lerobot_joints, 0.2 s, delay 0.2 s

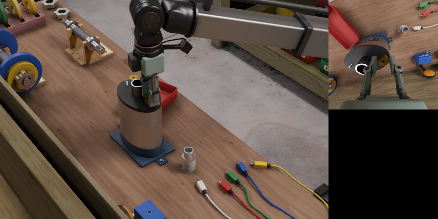R joints 24 106 254 254 0 -106 -11, 897 -381 196, 0 0 -100, 24 97 0, 32. Torso joints 598. Camera 1491 504 1011, -45 -63 -63, -80 60 -2
{"j1.pos": 24.1, "j2.pos": 106.4, "j3.pos": 254.1, "j4.pos": 254.1, "j5.pos": -0.2, "j6.pos": -106.3, "j7.pos": -10.5, "grip.pos": 33, "t1.pos": 597.7}

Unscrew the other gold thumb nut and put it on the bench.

{"j1.pos": 24.1, "j2.pos": 106.4, "j3.pos": 254.5, "j4.pos": 254.5, "j5.pos": -0.2, "j6.pos": -106.6, "j7.pos": 53.1, "grip.pos": 33, "t1.pos": 597.7}
